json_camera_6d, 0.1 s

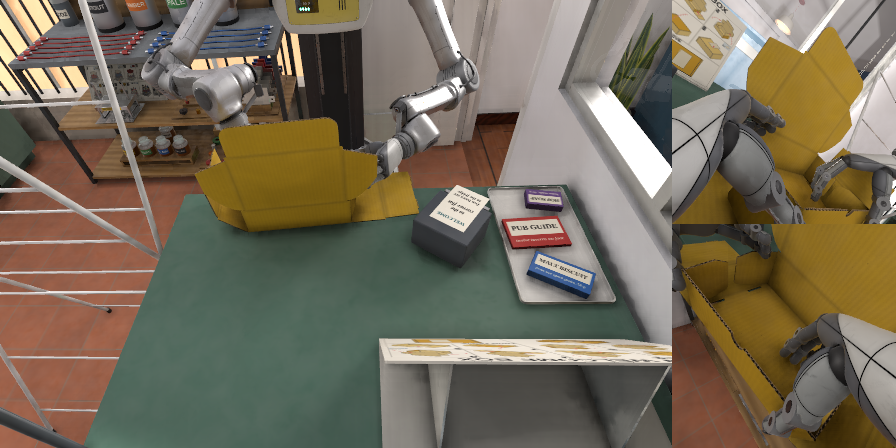R -156 -116 984, 15 45 88, 50 73 -46, 77, tips 11 6 135, 25 99 136, 6 98 135, -12 97 131. L 17 -134 928, -97 22 9, -4 -55 83, 104, tips 7 22 128, 25 -111 135, 6 -113 135, -10 -116 132. Base. Camera 690, -7 -66 -75
{"right": {"position": [-0.156, -0.116, 0.984], "rotation": [0.854, -0.508, 0.115, 0.498, 0.733, -0.463], "gripper": 0.077, "thumb": [0.011, 0.006, 0.135], "index": [0.025, 0.099, 0.136], "middle": [0.006, 0.098, 0.135], "ring": [-0.012, 0.097, 0.131]}, "left": {"position": [0.017, -0.134, 0.928], "rotation": [-0.230, -0.807, -0.543, -0.044, -0.549, 0.835], "gripper": 0.104, "thumb": [0.007, 0.022, 0.128], "index": [0.025, -0.111, 0.135], "middle": [0.006, -0.113, 0.135], "ring": [-0.010, -0.116, 0.132]}, "base": [0.000, 0.000, 0.000]}

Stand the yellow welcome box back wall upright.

{"right": {"position": [-0.165, -0.145, 0.946], "rotation": [0.870, -0.488, 0.072, 0.459, 0.749, -0.477], "gripper": 0.036, "thumb": [0.012, 0.024, 0.131], "index": [0.024, 0.089, 0.135], "middle": [0.006, 0.090, 0.135], "ring": [-0.012, 0.096, 0.131]}, "left": {"position": [0.018, -0.130, 0.933], "rotation": [-0.225, -0.792, -0.568, -0.045, -0.574, 0.818], "gripper": 0.104, "thumb": [0.007, 0.020, 0.128], "index": [0.025, -0.112, 0.135], "middle": [0.006, -0.112, 0.136], "ring": [-0.018, -0.114, 0.133]}, "base": [0.000, 0.000, 0.000]}
